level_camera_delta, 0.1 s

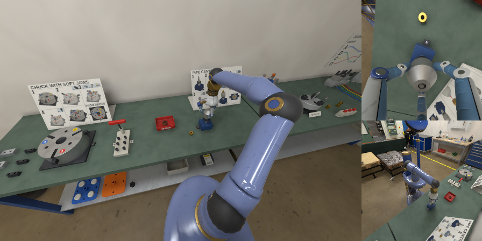R 174 533 560, 0 100 1, -8 -1 100, 52, tips 0 -33 146, 29 17 146, -29 17 146. Base. Head -5 47. Camera 667, 0 73 68, 100 0 0

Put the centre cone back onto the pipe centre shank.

R500509500500500500485t500517494i480488492m519488492 B500500500
